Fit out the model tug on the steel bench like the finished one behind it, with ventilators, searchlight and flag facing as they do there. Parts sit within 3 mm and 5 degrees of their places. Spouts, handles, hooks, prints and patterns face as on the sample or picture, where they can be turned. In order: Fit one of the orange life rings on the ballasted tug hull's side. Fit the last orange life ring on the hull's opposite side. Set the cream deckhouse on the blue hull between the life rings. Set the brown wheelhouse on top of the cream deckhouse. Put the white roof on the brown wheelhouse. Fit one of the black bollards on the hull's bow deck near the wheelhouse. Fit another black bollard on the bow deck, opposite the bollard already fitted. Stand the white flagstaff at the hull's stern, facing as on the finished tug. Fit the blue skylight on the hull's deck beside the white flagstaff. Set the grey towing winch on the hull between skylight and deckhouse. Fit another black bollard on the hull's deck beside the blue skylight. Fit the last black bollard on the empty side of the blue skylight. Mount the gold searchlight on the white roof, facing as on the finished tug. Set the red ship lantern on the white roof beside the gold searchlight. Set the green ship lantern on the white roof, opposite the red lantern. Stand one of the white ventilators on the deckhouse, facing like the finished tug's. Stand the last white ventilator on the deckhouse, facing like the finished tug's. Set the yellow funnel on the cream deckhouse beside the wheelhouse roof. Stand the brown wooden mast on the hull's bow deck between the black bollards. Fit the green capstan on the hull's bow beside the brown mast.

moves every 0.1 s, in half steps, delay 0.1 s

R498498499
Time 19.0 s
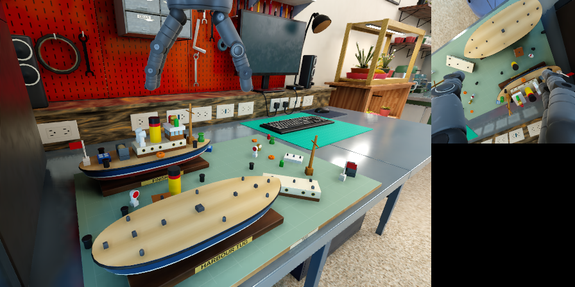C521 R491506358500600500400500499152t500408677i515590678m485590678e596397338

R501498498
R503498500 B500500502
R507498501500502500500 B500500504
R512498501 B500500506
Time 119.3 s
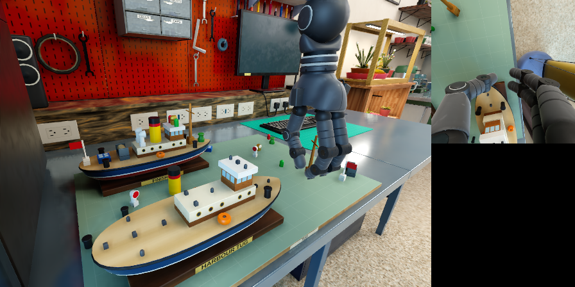C521 R551545351507600493535491407022t500477677i515522678m485521678e644419363

R600512580503514500500e602534458
R593512573504512498500
R577510560
R558510546501504498500
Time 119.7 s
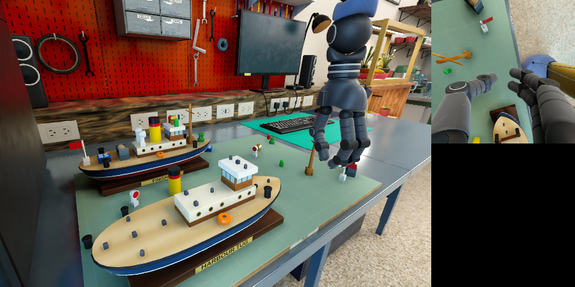C521 R572549368506600492525491404022t500477677i515522678m485521678e665426354

R538510530501502498500
R525512517
R513510510
R505508504
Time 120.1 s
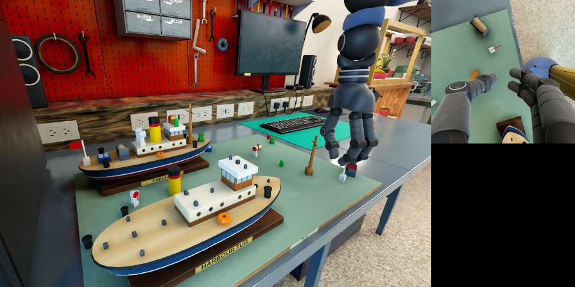C521 R581551376506600492524491403022t500477677i515522678m485521678e672430351

R500504500
hold
hold
R500496497
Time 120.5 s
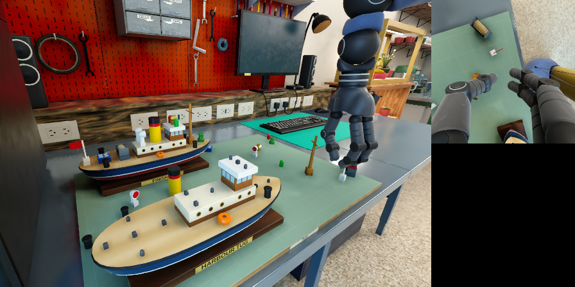C521 R582553377506600493524492403022t500477677i515522678m485521678e673431351

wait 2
R498504496
R497514498500502500500e498502503
R498530499500504500500
R499540502500506500500
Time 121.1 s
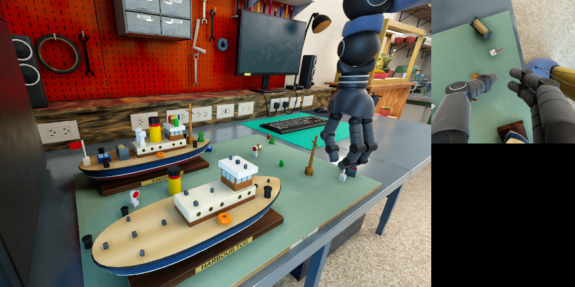C521 R582555377506600493523491403022t500477677i515522678m485521678e672431352

R505546507
R515542514
R524538518502502501500
R528532522
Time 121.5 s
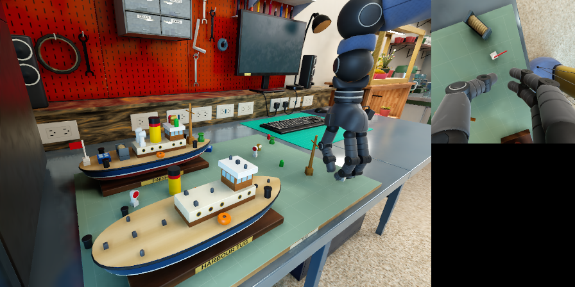C521 R583564379506599492521491403022t500477677i515522678m485521678e671435353

R529522525e512514494
R526514523e509508495
R516504515
R511502506
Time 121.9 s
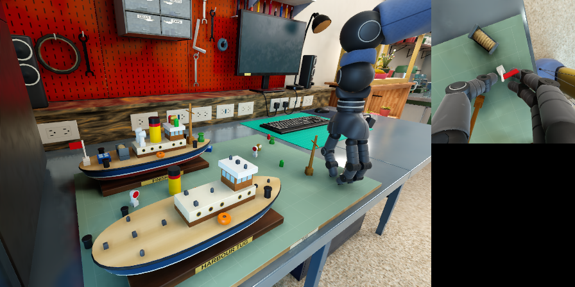C521 R589570384506600492520491402021t500477677i515522678m485521678e673437352

R506500502
Rt500498501
Rt500497501
hold
